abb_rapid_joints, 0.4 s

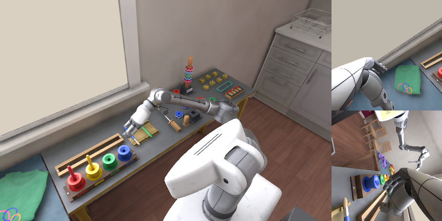R joints 39 57 -29 116 109 -58 -78, 588 -134 128, 42 46 -78, -46 85 25, 35, tips 14 25 134, 26 76 136, 7 76 135, -11 44 71. L joints 39 85 -3 124 81 -93 45, 548 422 338, 0 0 -100, -100 0 0, 104, tips 9 10 133, 25 -112 135, 7 -113 135, -11 -113 131. Torso joints 627. Base. Camera 21 223 895, 49 -53 -69, -71 -70 3
T_ROB_R: MoveAbsJ [39.4,56.9,-28.6,116.1,109.4,-58.5,-78.0], vmax, fine, tool0;
T_ROB_R: g_MoveTo 34.8;
T_ROB_R: Set_thumb [14.4,25.3,133.9];
T_ROB_R: Set_index [25.7,76.2,135.6];
T_ROB_R: Set_middle [7.1,76.5,135.3];
T_ROB_R: Set_ring [-10.6,43.6,71.1];
T_ROB_L: MoveAbsJ [39.2,84.6,-3.4,124.1,81.2,-92.9,45.0], vmax, fine, tool0;
T_ROB_L: g_MoveTo 103.7;
T_ROB_L: Set_thumb [8.8,9.9,133.1];
T_ROB_L: Set_index [24.9,-112.5,134.8];
T_ROB_L: Set_middle [6.5,-112.6,135.3];
T_ROB_L: Set_ring [-11.4,-113.2,131.3];
Set_torso [627.0];
Set_base [0.0,0.0,0.0];

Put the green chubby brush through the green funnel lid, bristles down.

T_ROB_R: MoveAbsJ [42.5,63.4,-32.2,117.0,104.4,-58.7,-60.0], vmax, fine, tool0;
T_ROB_R: g_MoveTo 34.4;
T_ROB_R: Set_thumb [14.9,25.6,133.9];
T_ROB_R: Set_index [25.7,76.4,134.9];
T_ROB_R: Set_middle [7.1,76.6,134.6];
T_ROB_R: Set_ring [-10.5,43.6,71.2];
T_ROB_L: MoveAbsJ [39.3,84.6,-3.4,124.1,81.2,-93.0,45.0], vmax, fine, tool0;
Set_base [0.0,0.1,0.0];
